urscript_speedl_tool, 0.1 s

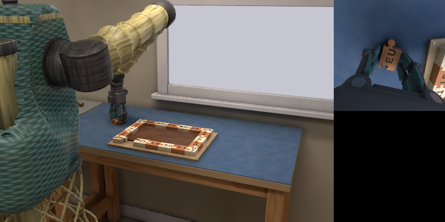R -259 650 1778, 0 100 0, 70 0 -72, 55. Base. Camera 678, 0 33 95, 100 1 0

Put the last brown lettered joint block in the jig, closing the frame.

speedl(in_tool([0.000, 0.000, 0.000, 0.00, 0.00, 0.00]), a=5)
rq_move(221)
set_base([0.000, 0.000, 0.00])
